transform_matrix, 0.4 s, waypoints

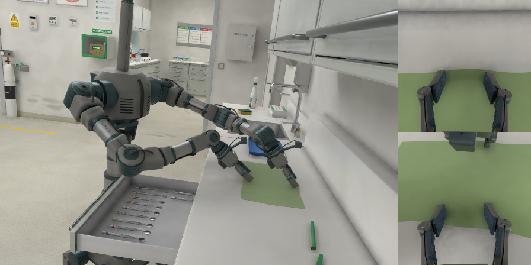R 602 162 113, 62 48 -63, 61 -79 0, 64. L 758 255 112, 57 29 -77, 45 -89 0, 64. Base. Camera 1145 -945 609, -57 78 -27, 79 61 9
right matrix: 0.500 0.607 0.618 0.602 0.378 -0.794 0.475 0.162 0.779 -0.004 -0.627 0.113; gripper: 0.064
left matrix: 0.686 0.450 0.572 0.758 0.343 -0.893 0.291 0.255 0.642 -0.004 -0.767 0.112; gripper: 0.064
base: 0.000 0.000 0.000

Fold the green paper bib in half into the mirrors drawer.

right matrix: 0.509 0.607 0.610 0.602 0.386 -0.794 0.469 0.161 0.769 -0.003 -0.639 0.108; gripper: 0.054
left matrix: 0.688 0.451 0.568 0.759 0.352 -0.892 0.282 0.254 0.634 0.006 -0.773 0.106; gripper: 0.049
